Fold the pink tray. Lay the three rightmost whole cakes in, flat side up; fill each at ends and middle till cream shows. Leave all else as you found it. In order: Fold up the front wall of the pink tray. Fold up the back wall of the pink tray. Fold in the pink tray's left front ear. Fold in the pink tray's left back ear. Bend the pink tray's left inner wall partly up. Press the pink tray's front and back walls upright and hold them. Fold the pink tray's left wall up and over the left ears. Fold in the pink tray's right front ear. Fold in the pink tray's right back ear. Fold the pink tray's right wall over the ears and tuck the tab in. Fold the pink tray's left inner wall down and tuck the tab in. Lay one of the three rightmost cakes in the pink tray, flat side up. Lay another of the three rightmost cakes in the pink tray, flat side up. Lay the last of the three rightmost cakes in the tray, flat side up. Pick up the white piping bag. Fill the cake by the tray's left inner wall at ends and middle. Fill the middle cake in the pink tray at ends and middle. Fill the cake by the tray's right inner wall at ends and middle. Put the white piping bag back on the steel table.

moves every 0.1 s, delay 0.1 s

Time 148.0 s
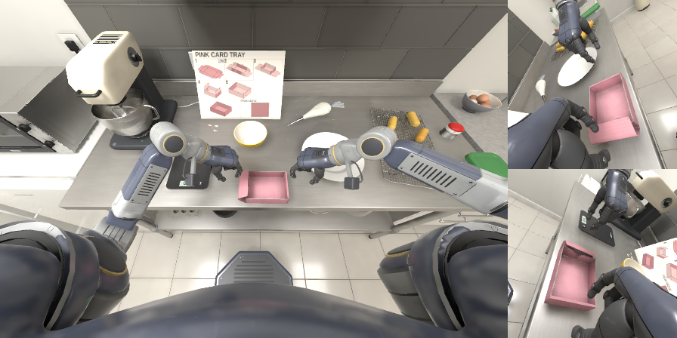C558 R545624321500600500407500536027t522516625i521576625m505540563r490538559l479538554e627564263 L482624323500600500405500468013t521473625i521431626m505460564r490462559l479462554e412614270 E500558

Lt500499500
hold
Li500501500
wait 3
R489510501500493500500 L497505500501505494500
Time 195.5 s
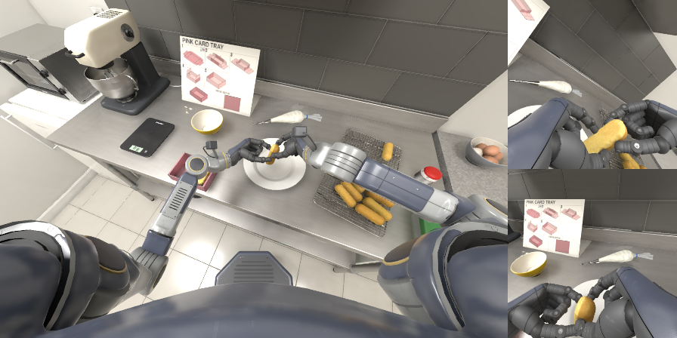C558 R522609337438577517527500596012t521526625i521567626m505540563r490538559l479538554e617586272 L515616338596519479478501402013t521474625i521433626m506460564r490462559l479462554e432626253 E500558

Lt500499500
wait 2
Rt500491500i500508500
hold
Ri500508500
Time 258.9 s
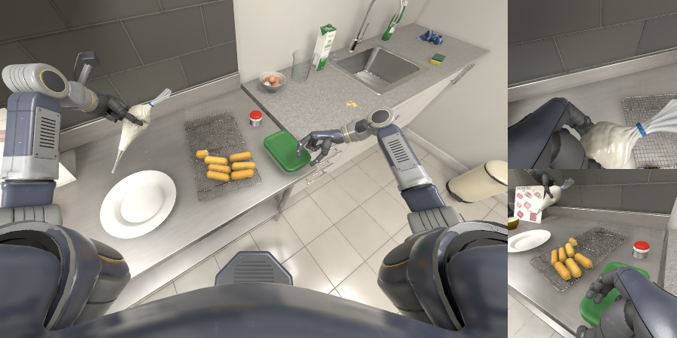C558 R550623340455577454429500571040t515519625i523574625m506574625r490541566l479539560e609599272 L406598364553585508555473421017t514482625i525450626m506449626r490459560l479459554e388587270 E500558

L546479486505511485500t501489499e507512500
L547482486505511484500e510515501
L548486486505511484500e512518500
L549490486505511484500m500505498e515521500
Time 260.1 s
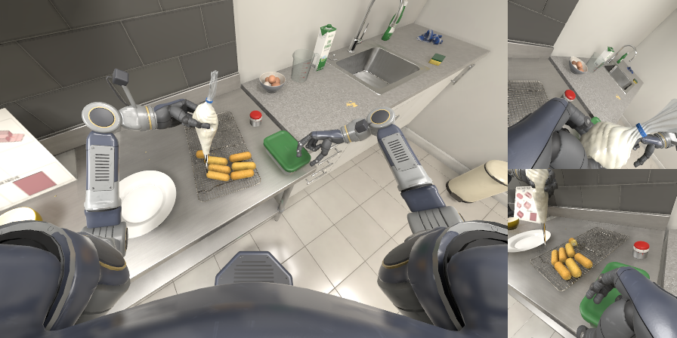C558 R550623340455577454429500571040t515519625i523574625m506574625r490541566l479539560e609599272 L470584346594530484490479403016t514481625i525450626m507450626r490459560l479459554e410613267 E500558

L551496486506511484500
L548496487505511485500
L542497488504509487500
L531497491503507490500
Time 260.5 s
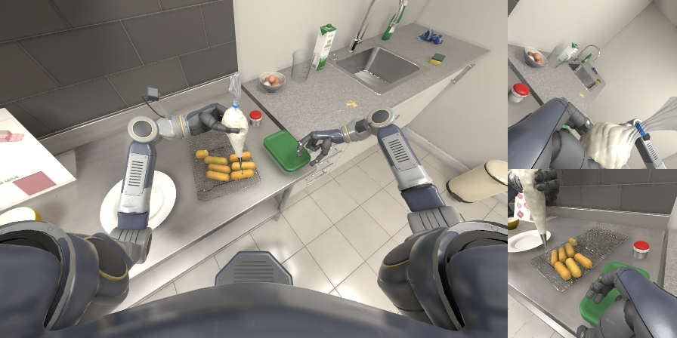C558 R550623340455577454429500571040t515519625i523574625m506574625r490541566l479539560e609599272 L495581339594507468468494405015t514481625i524451625m507451626r490459560l479459554e421620267 E500558

L520498494502504493500
L510499496501502496500
hold
hold
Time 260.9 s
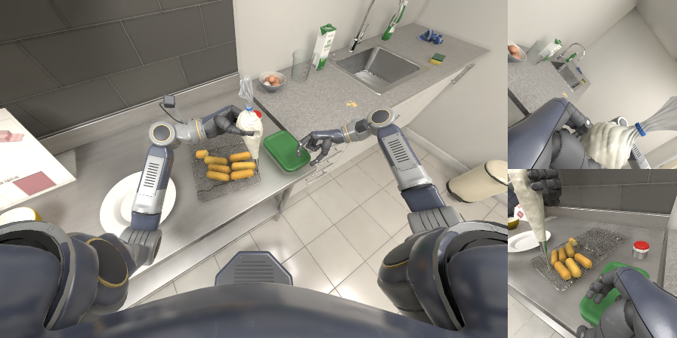C558 R550623340455577454429500571040t515519625i523574625m506574625r490541566l479539560e609599272 L503581337593499462462500407015t514481625i524451625m507451626r490459560l479459554e427622267 E500558

hold
hold
hold
hold
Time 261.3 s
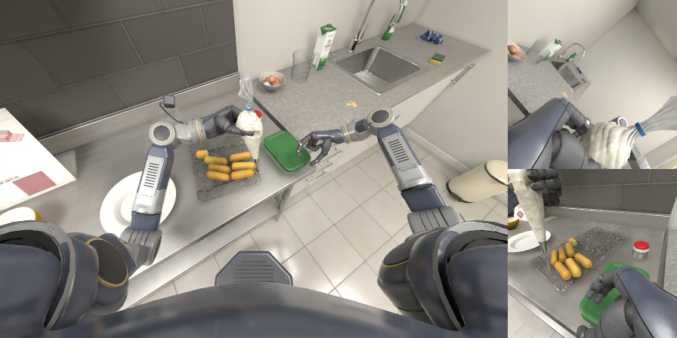C558 R550623340455577454429500571040t515519625i523574625m506574625r490541566l479539560e609599272 L503581337593499463463500407015t514481625i524451625m507451626r490459560l479459554e427622267 E500558

hold
hold
hold
hold
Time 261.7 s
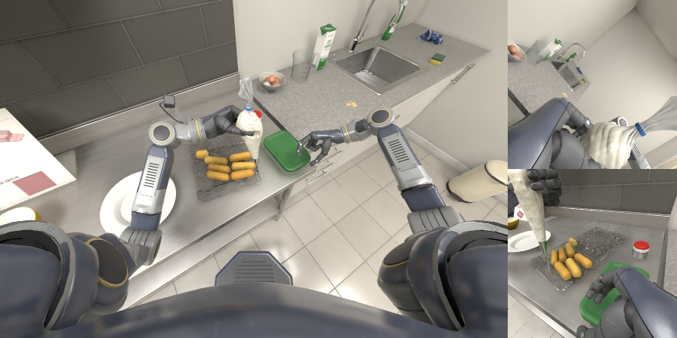C558 R550623340455577454429500571040t515519625i523574625m506574625r490541566l479539560e609599272 L503581337593500463463500407015t514481625i524451625m507451626r490459560l479459554e427622267 E500558

hold
hold
hold
hold
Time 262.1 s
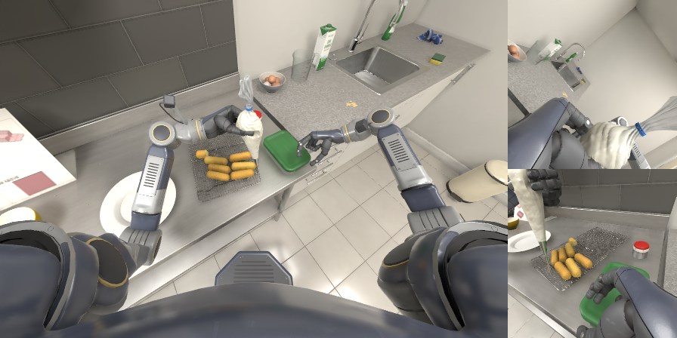C558 R550623340455577454429500571040t515519625i523574625m506574625r490541566l479539560e609599272 L503581337593500463463500407015t514481625i524451625m507451626r490459560l479459554e427622267 E500558

hold
hold
B500501501
B496508506
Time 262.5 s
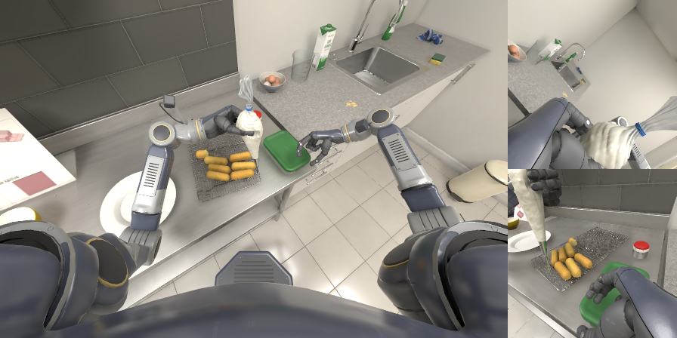C558 R550623340455577454429500571040t515519625i523574625m506574625r490541566l479539560e609599272 L503581337593500463463500407015t514481625i524451625m507451626r490459560l479459554e427622267 E500558

L498499498501500500500 B491517513
B489522516
B493516511
hold
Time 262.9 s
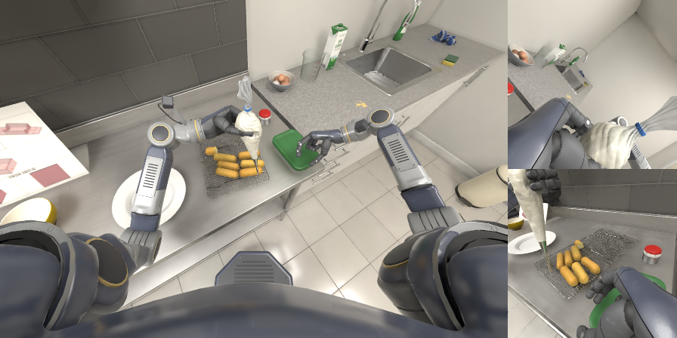C558 R549623340455577455429500571040t515519625i523574625m506574625r490541566l479539560e610599272 L502581337593500463463501407015t514481625i524451625m507451626r490459560l479459554e428622267 E500558

B500501501
B499500501
B499501502
L497498496 B499503503
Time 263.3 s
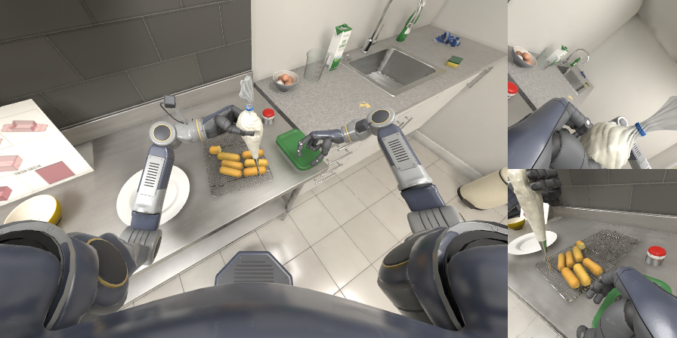C558 R550623340454576454429500571040t515519625i523574625m506574625r490541566l479539560e608599272 L503581337593500463463500407015t514481625i524451625m507451626r490459560l479459554e426622267 E500558

B498505503
B497506504
B497507505
B497507505
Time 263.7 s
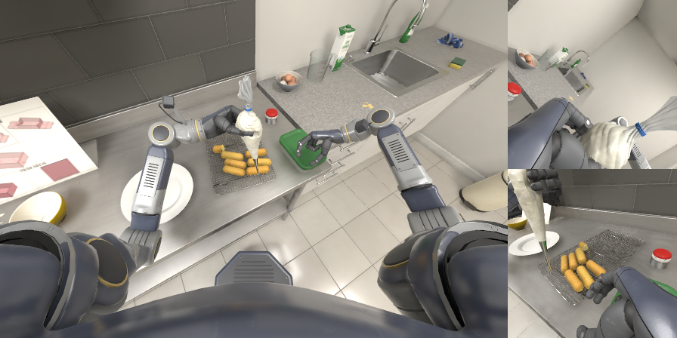C558 R550623340455577455429500571040t515519625i523574625m506574625r490541566l479539560e610599272 L503581337593500463463501407015t514481625i524451625m507451626r490459560l479459554e428622267 E500558

B496507505
B496507506
B496508506
B496509506
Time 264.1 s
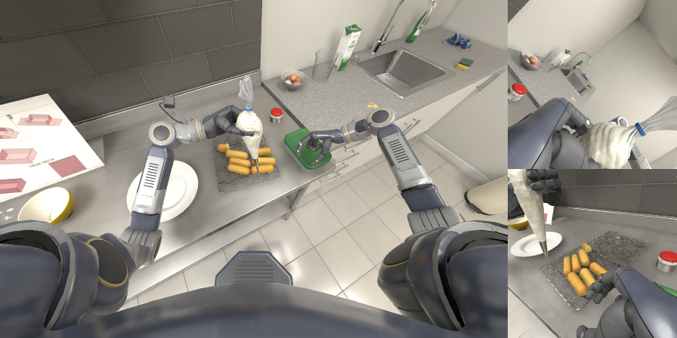C558 R550623340455577454429500571040t515519625i523574625m506574625r490541566l479539560e609599272 L503581337593500462462500407015t514481625i524451625m507451626r490459560l479459554e427622267 E500558

B495510507
R499499499 B495510507
B496509507
B496509507
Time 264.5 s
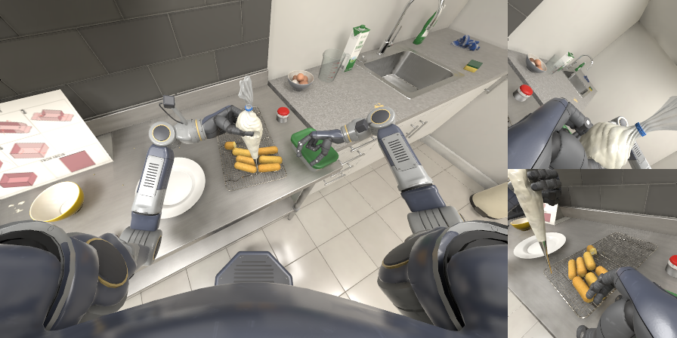C558 R550623340455577454429500571040t515519625i523574625m506574625r490541566l479539560e609599272 L503581337593500463463500407015t514481625i524451625m507451626r490459560l479459554e428622267 E500558

B495509507
B495509507
B496509507
B496509506
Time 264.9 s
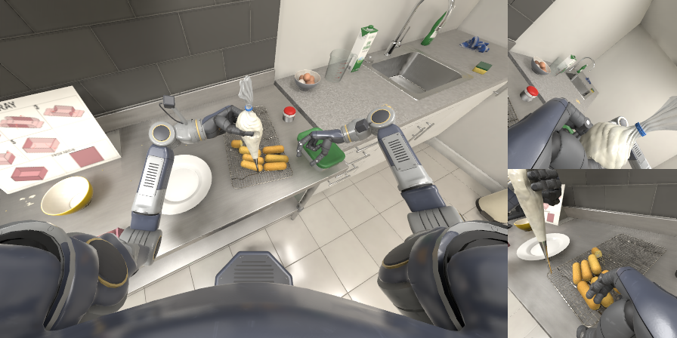C558 R550623340455577454429500571040t515519625i523574625m506574625r490541566l479539560e609599272 L503581337593500463463500407015t514481625i524451625m507451626r490459560l479459554e427622267 E500558

B496509506
B496508506
B497507506
B497506505
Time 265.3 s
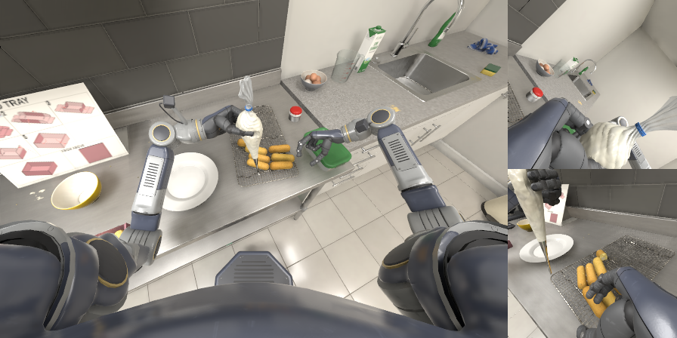C558 R550623340455577454429500571040t515519625i523574625m506574625r490541566l479539560e609599272 L503581337593500463463500407015t514481625i524451625m507451626r490459560l479459554e427622267 E500558

B497506504
B497505504
B498504503
B499504503
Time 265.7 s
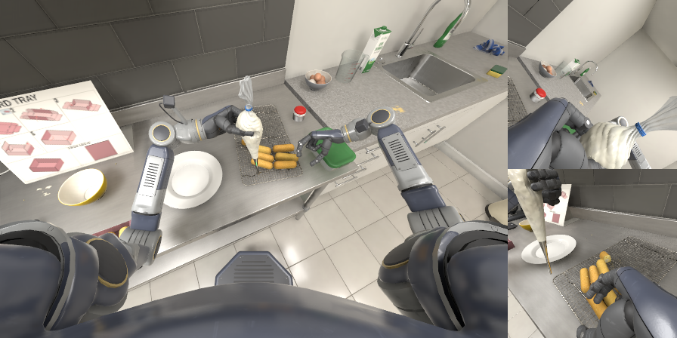C558 R550623340455577454429500571040t515519625i523574625m506574625r490541566l479539560e609599272 L503581337593500463463500407015t514481625i524451625m507451626r490459560l479459554e427622267 E500558

B499503502
B499502501
hold
hold
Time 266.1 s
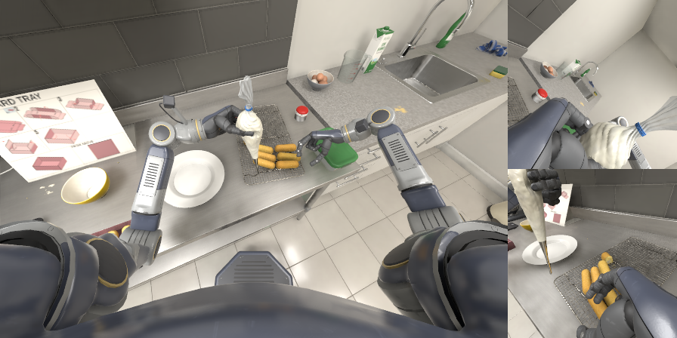C558 R550623340455577454429500571040t515519625i523574625m506574625r490541566l479539560e609599272 L503581337593500463463500407015t514481625i524451625m507451626r490459560l479459554e427622267 E500558

hold
B500501501
hold
B499501501
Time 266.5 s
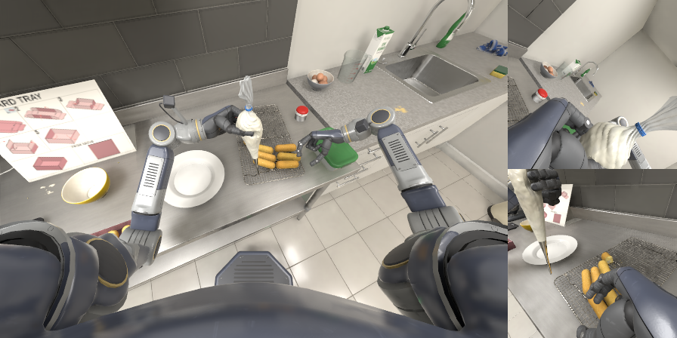C558 R550623340455577454429500571040t515519625i523574625m506574625r490541566l479539560e608599272 L503581337593500463463500407015t514481625i524451625m507451626r490459560l479459554e427622267 E500558

B499502501
B499502502
B499502502
B498502502
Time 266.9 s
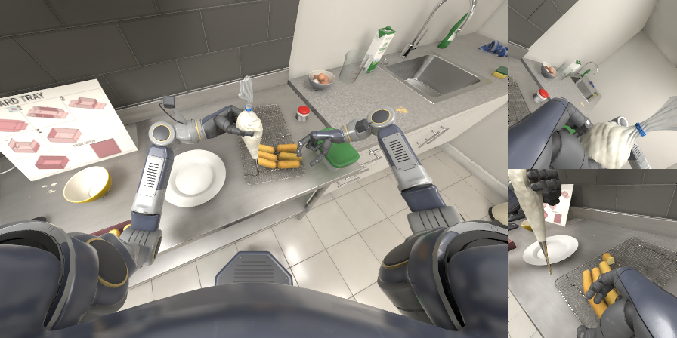C558 R550623340455577455429500571040t515519625i523574625m506574625r490541566l479539560e609599272 L503581337593500463463500407015t514481625i524451625m507451626r490459560l479459554e427622267 E500558

B498503502
B499503502
B499504502
B498504503
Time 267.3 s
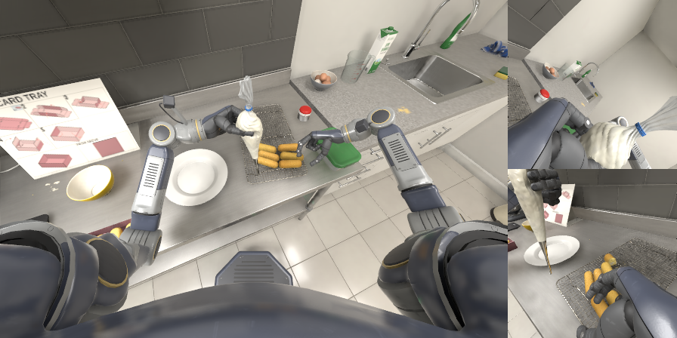C558 R550623340455577455429500571040t515519625i523574625m506574625r490541566l479539560e609599272 L503581337593500463463500407015t514481625i524451625m507451626r490459560l479459554e427622267 E500558

B498504503
B498504503
B498504503
B498504503
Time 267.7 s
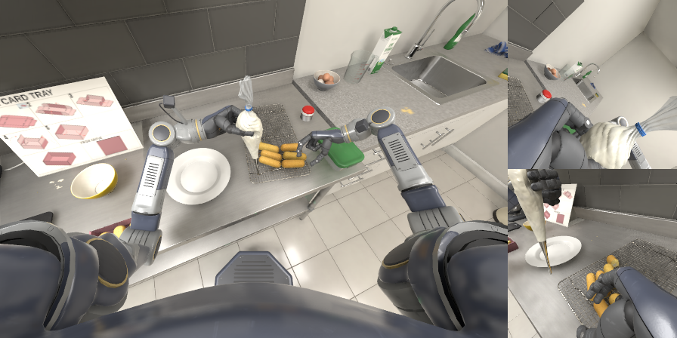C558 R550623340455577454429500571040t515519625i523574625m506574625r490541566l479539560e609599272 L503581337593500463463500407015t514481625i524451625m507451626r490459560l479459554e427622267 E500558

B498504503
B498505503
B498505504
B498505504
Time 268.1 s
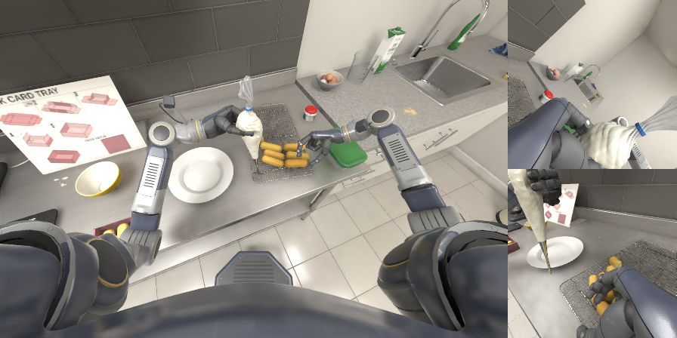C558 R550623340455577454429500571040t515519625i523574625m506574625r490541566l479539560e609599272 L503581337593500463463500407015t514481625i524451625m507451626r490459560l479459554e427622267 E500558

B497505504
B497505503
B498504503
B498504504
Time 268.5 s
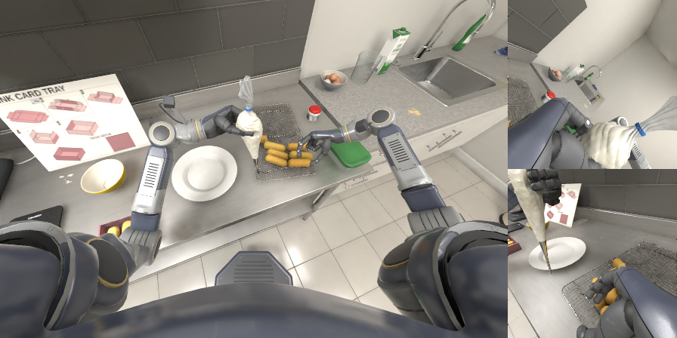C558 R550623340455577455429500571040t515519625i523574625m506574625r490541566l479539560e609599272 L503581337593500463463500407015t514481625i524451625m507451626r490459560l479459554e427622267 E500558

B498505504
B498505503
B498505503
B498505504
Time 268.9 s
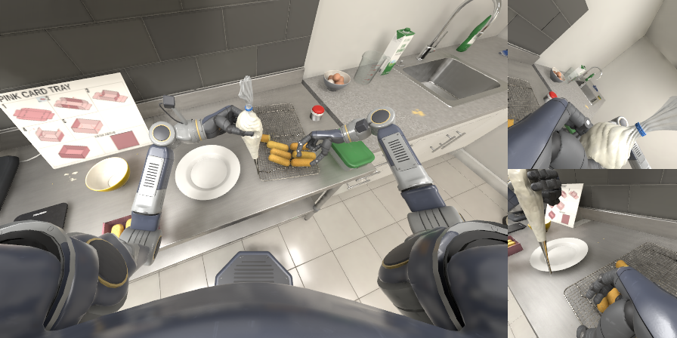C558 R550623340455577454429500571040t515519625i523574625m506574625r490541566l479539560e609599272 L503581337593500463463500407015t514481625i524451625m507451626r490459560l479459554e427622267 E500558

B498504504
B498504503
B498504503
B498504503
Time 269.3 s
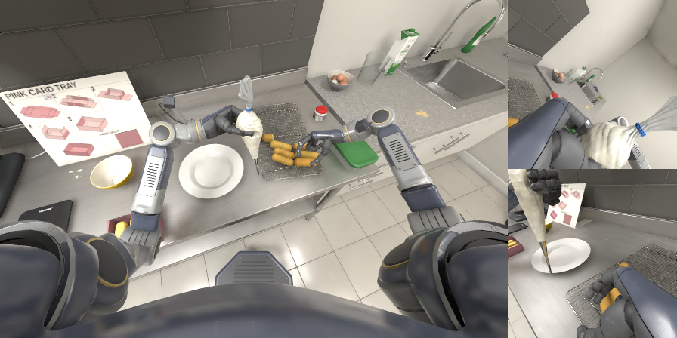C558 R550623340455577454429500571040t515519625i523574625m506574625r490541566l479539560e609599272 L503581337593500463463500407015t514481625i524451625m507451626r490459560l479459554e427622267 E500558

B498504503
B498504502
B498503502
B498503502
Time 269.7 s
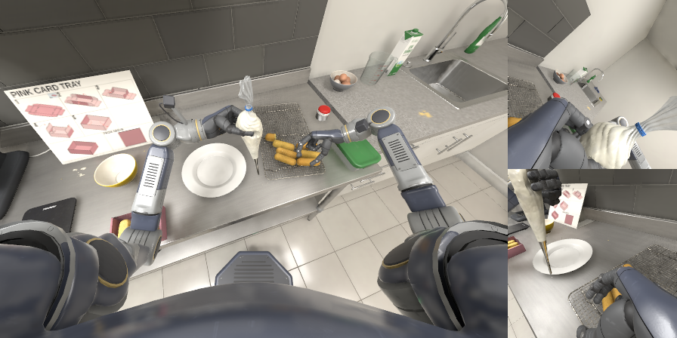C558 R550623340455577454429500571040t515519625i523574625m506574625r490541566l479539560e609599272 L503581337593500463463500407015t514481625i524451625m507451626r490459560l479459554e427622267 E500558

B499503502
B499502502
B499502502
hold
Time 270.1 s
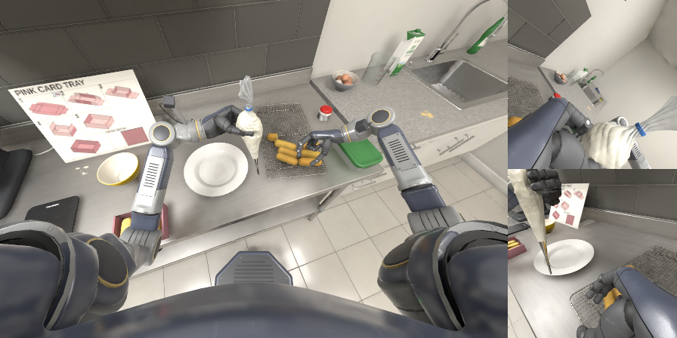C558 R550623340455577454429500571040t515519625i523574625m506574625r490541566l479539560e609599272 L503581337593500463463500407015t514481625i524451625m507451626r490459560l479459554e427622267 E500558

B499502501
hold
hold
hold
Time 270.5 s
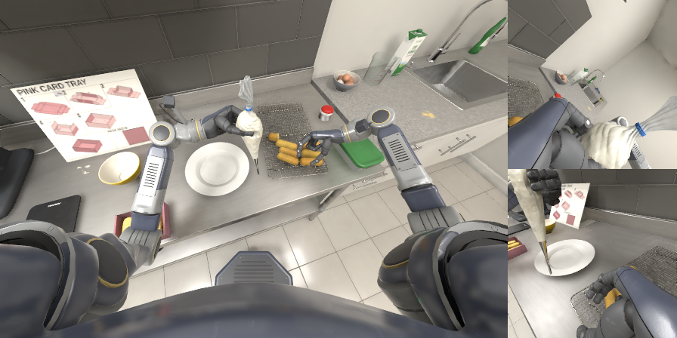C558 R550623340455577455429500571040t515519625i523574625m506574625r490541566l479539560e609599272 L503581337593500463463500407015t514481625i524451625m507451626r490459560l479459554e427622267 E500558

B500501501
B498506504
B493515511
B489521516
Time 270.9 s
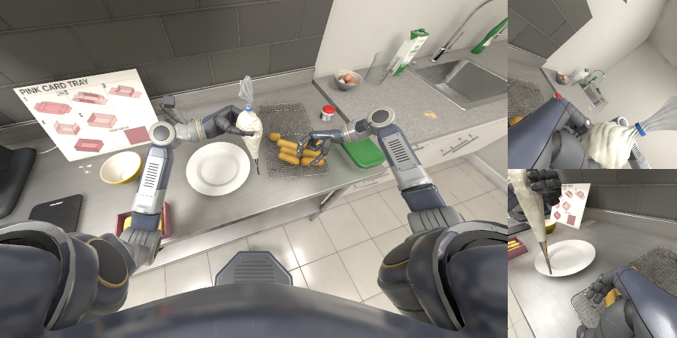C558 R549623340454576454429500571040t515519625i523574625m506574625r490541566l479539560e608599271 L502581337593500463463500407015t514481625i524451625m507451626r490459560l479459554e426622267 E500558

B490519515
B495510507
B499503502
hold
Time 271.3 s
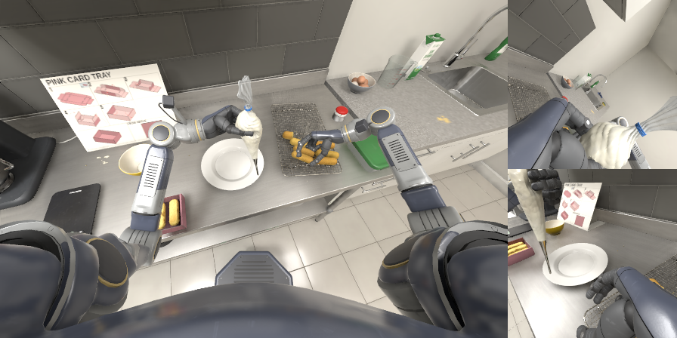C558 R551622340455577455429500571040t515519625i523574625m506574625r490541566l479539560e612599273 L503580337593499463463501407015t514482625i524451625m507451626r490459560l479459554e430622268 E500558

B500501501
B499502502
B498504503
B497506504
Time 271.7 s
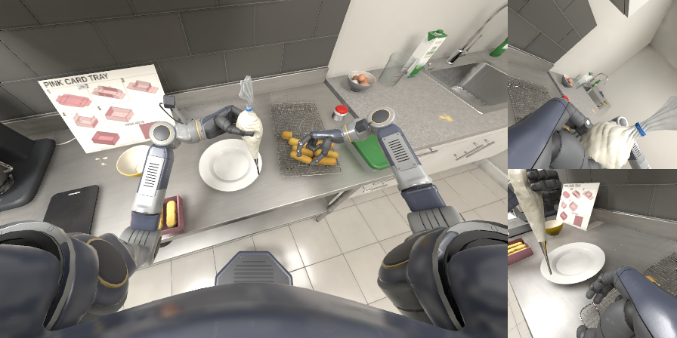C558 R550623340454576454429500571040t515519625i523574625m506574625r490541566l479539560e608599271 L502581337593500462462500407015t514481625i524451625m507451626r490459560l479459554e426622266 E500558

B497507505
B497507505
B496507505
B496507505
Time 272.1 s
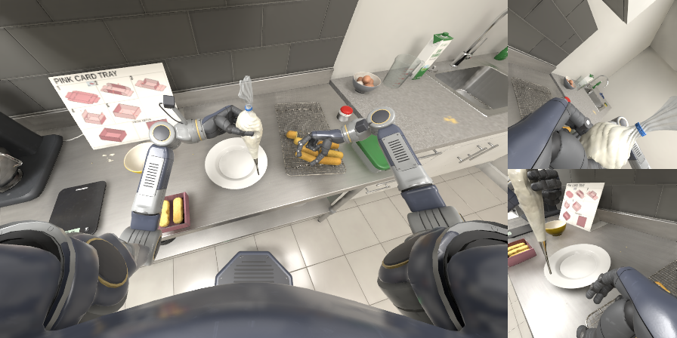C558 R550623340455577455429500571040t515519625i523574625m506574625r490541566l479539560e609599272 L503581337593500463463500407015t514482625i524451625m507451626r490459560l479459554e427622267 E500558

B496508506
B496509507
B496509507
B496509507
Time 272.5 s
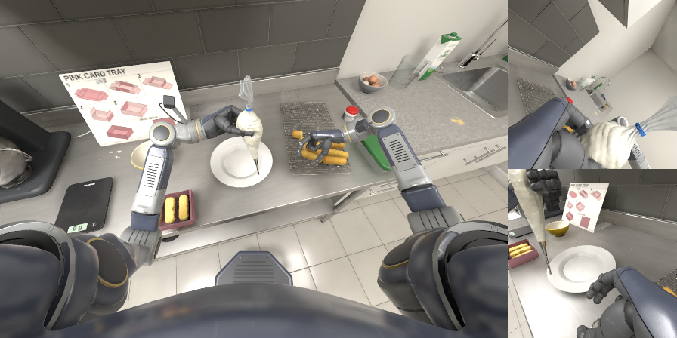C558 R550623340455577455429500571040t515519625i523574625m506574625r490541566l479539560e609599272 L503581337593500463463500407015t514481625i524451625m507451626r490459560l479459554e427622267 E500558

B495509507
B495509507
B496509507
B496510507
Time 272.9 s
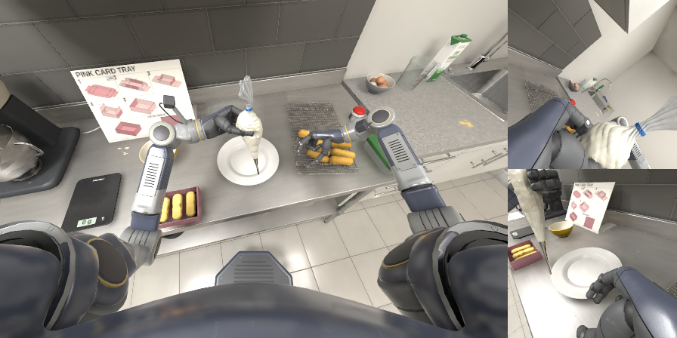C558 R550623340455577454429500571040t515519625i523574625m506574625r490541566l479539560e609599272 L503581337593500463463500407015t514481625i524451625m507451626r490459560l479459554e427622267 E500558

B495510507
B495509506
B496508506
B497508506
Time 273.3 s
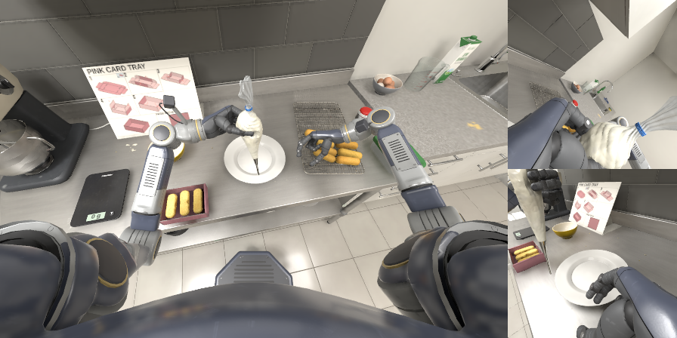C558 R550623340455577454429500571040t515519625i523574625m506574625r490541566l479539560e610599272 L503581337593500463463500407015t514481625i524451625m507451626r490459560l479459554e428622267 E500558

B497507506
B497507505
B497506505
B497506504
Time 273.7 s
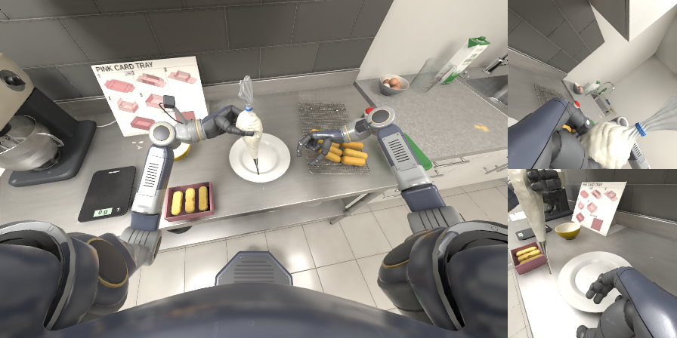C558 R550623340455577454429500571040t515519625i523574625m506574625r490541566l479539560e609599272 L503581337593500463463500407015t514481625i524451625m507451626r490459560l479459554e427622267 E500558

B497505503
B498504503
B499503502
B499502502
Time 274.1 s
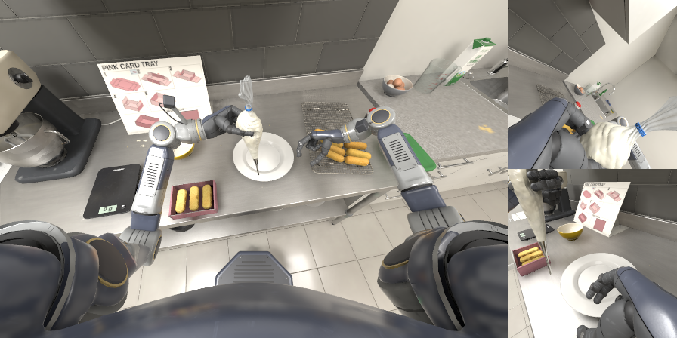C558 R550623340455577455429500571040t515519625i523574625m506574625r490541566l479539560e609599272 L503581337593500463463500407015t514482625i524451625m507451626r490459560l479459554e427622267 E500558

hold
hold
hold
B500501500
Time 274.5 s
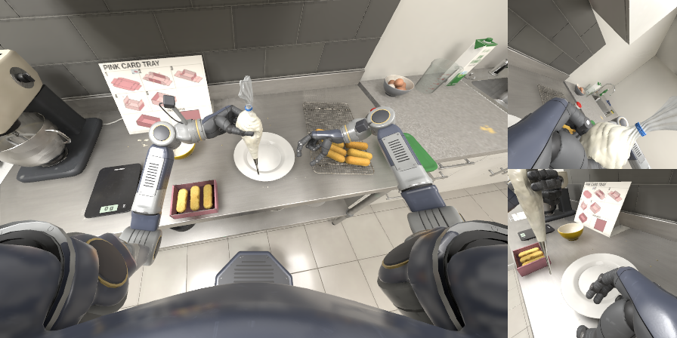C558 R550623340455577454429500571040t515519625i523574625m506574625r490541566l479539560e609599272 L503581337593500463463500407015t514481625i524451625m507451626r490459560l479459554e427622267 E500558

hold
B499501501
B499501502
B499502502
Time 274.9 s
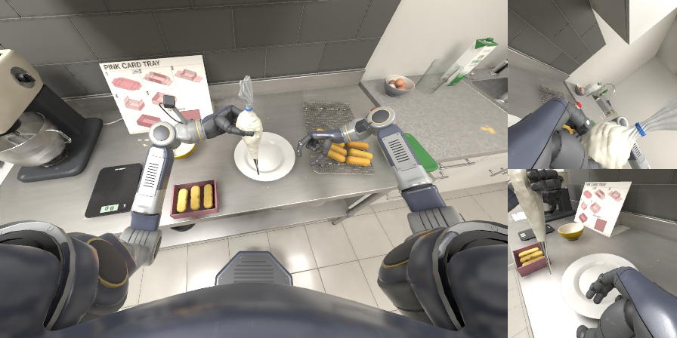C558 R550623340455577454429500571040t515519625i523574625m506574625r490541566l479539560e609599272 L503581337593500463463500407015t514481625i524451625m507451626r490459560l479459554e427622267 E500558

B499503501
B499503501
B499503502
B498503503
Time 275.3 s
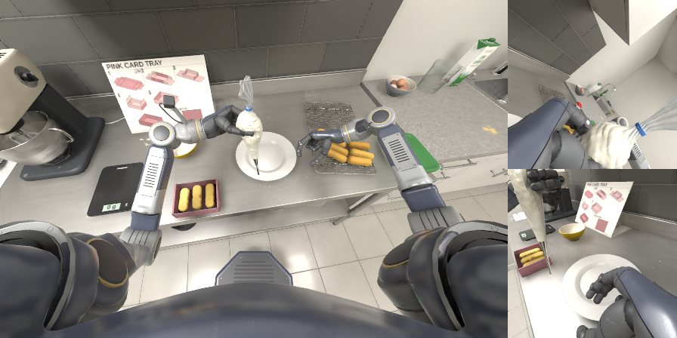C558 R550623340455577455429500571040t515519625i523574625m506574625r490541566l479539560e609599272 L503581337593500463463500407015t514481625i524451625m507451626r490459560l479459554e427622267 E500558

B498503503
B498503502
B499503502
B498504503
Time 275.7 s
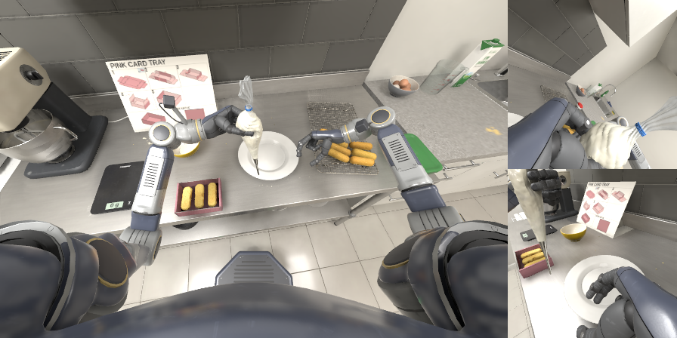C558 R550623340455577454429500571040t515519625i523574625m506574625r490541566l479539560e609599272 L503581337593500463463500407015t514481625i524451625m507451626r490459560l479459554e427622267 E500558

B498504503
B498504503
B498505503
B498505504
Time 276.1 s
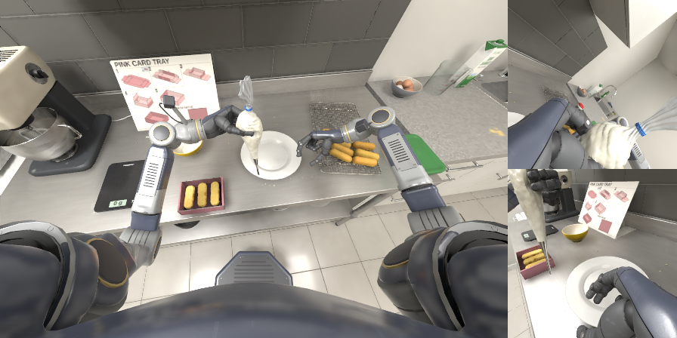C558 R550623340455577454429500571040t515519625i523574625m506574625r490541566l479539560e609599272 L503581337593500463463500407015t514481625i524451625m507451626r490459560l479459554e427622267 E500558

B498505504
B498504504
B498505503
B498505503
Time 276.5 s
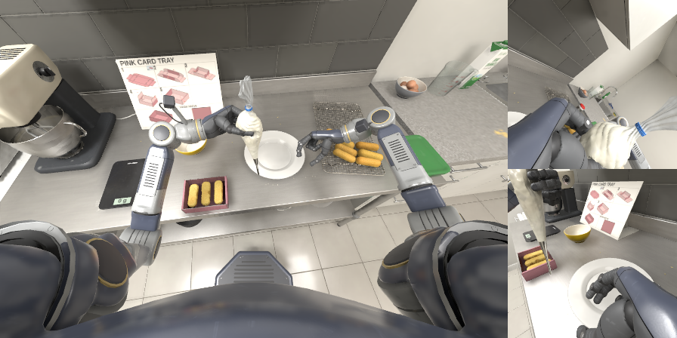C558 R550623340455577454429500571040t515519625i523574625m506574625r490541566l479539560e609599272 L503581337593500463463500407015t514481625i524451625m507451626r490459560l479459554e427622267 E500558

B497505503
B497505504
B498505504
B498504504
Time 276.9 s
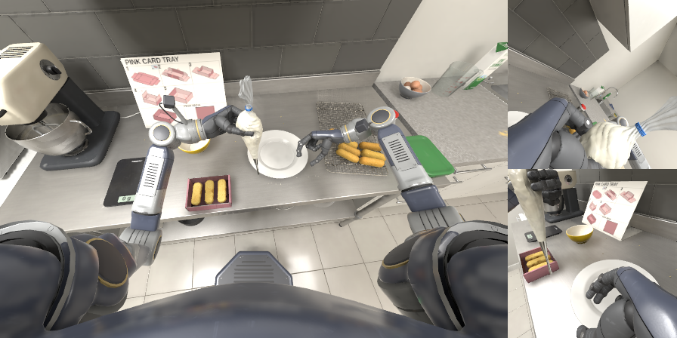C558 R550623340455577455429500571040t515519625i523574625m506574625r490541566l479539560e609599272 L503581337593500463463500407015t514481625i524451625m507451626r490459560l479459554e427622267 E500558

B498504503
B498505503
B498505503
B498504504
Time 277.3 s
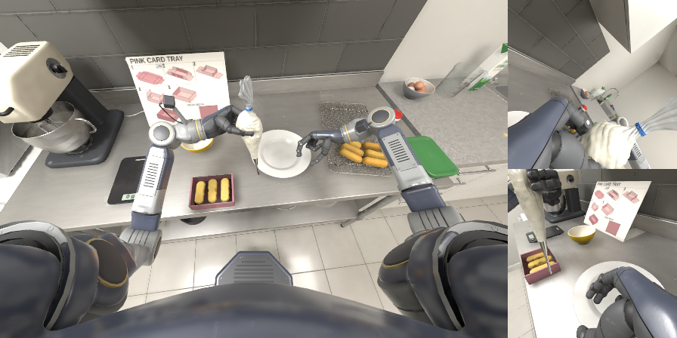C558 R550623340455577454429500571040t515519625i523574625m506574625r490541566l479539560e609599272 L503581337593500463463500407015t514481625i524451625m507451626r490459560l479459554e427622267 E500558

B498504503
B498504503
B498504503
B498504503
